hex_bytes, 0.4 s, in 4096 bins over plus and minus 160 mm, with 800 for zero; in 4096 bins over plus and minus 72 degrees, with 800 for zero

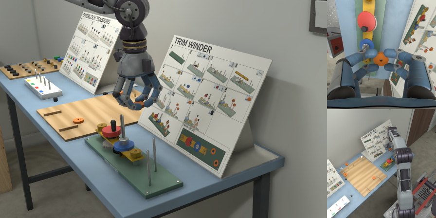R -81 382 1043, 0 100 1, 75 0 66, 12, tips 18 -15 130, 18 13 130, -18 13 130, -18 -14 130. Base. Camera 1335, -2 35 94, 100 4 0

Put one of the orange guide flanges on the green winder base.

3B56A37997F57FC7FEFFF8008008008007F07F38007E37F580080C7F7800800800
